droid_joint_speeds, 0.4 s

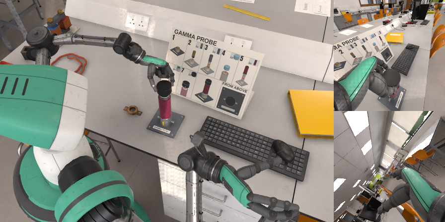R joints 30 42 1 139 134 101 -58, 391 -454 438, 83 -54 17, -56 -82 10, 96, tips 15 -12 123, 21 106 124, 4 106 125, -13 107 122, -28 104 102. L joints 119 72 -103 123 98 -46 53, 451 114 229, -10 -55 -83, -98 19 -1, 34, tips 13 -13 124, 14 -79 125, 6 -45 63, -10 -43 56, -22 -41 51. Torso joints 294. Base. Camera 52 -539 1019, 33 53 -78, 83 -56 -4

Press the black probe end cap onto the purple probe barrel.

[0.00, 0.00, 0.00, 0.00, 0.00, 0.00, 0.00, 0.00, 0.000, 0.000, 0.000, 0.000, 0.000, 0.000, 0.000, 0.000, 0.000, 0.000, 0.000, 0.000, 0.000, 0.000, 0.000, 0.08, 0.00, -0.21, 0.06, -0.09, 0.13, 0.05, 0.80, 0.003, 0.002, 0.002, 0.000, 0.000, 0.000, 0.000, 0.000, 0.000, 0.000, 0.000, 0.000, 0.000, 0.000, 0.000, -0.001, 0.000, 0.000, 0.000]
